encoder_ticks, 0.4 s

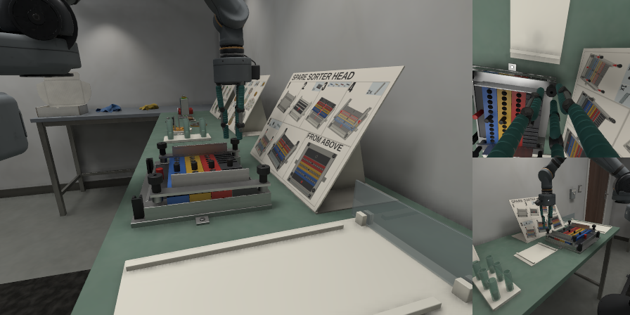R joints -16 21 39 96 -14 51 50, 611 5 103, 1 0 -100, 93 37 1, 32. Torso joints 813. Base. Camera 136 -510 248, 65 70 -30, 73 -69 -2
1870,2284,2496,3141,1892,2631,2618,32,813,0,0,2048

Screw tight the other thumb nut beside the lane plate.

1957,2163,2490,3156,1893,2626,2044,32,813,0,0,2048
